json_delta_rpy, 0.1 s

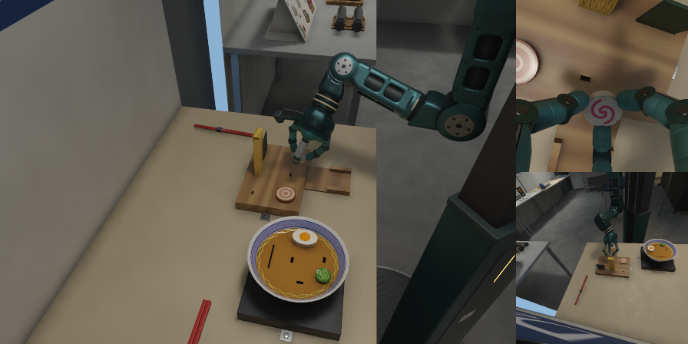R 277 228 88, 22 16 -96, 61 -79 1, 30, tips 0 -23 152, 21 12 152, -20 12 152. Base. Camera -349 635 729, 66 -30 -69, -43 -90 -2

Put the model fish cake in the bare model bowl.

{"arm": {"position": {"x": -10.1, "y": 3.5, "z": 0.8}, "rotation": {"roll": -0.4, "pitch": -3.5, "yaw": 10.4}, "grip": 0.10}}
